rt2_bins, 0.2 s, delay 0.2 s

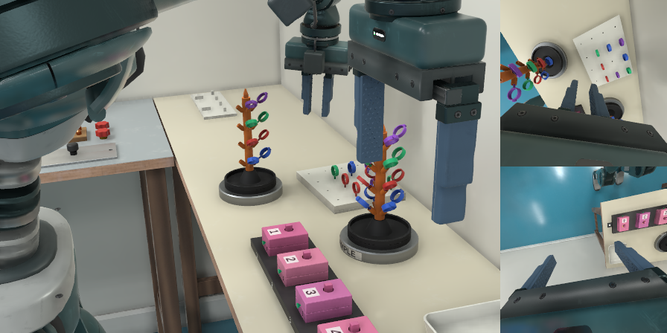R 315 -362 324, 0 0 -100, 0 100 0, 110. L 492 278 176, -3 9 -100, 82 -57 -7, 23. Base. Camera 88 -767 515, 24 90 -37, 96 -27 -5

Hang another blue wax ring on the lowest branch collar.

0 128 128 128 128 128 128 0 140 129 120 109 125 150 202 128 128 128
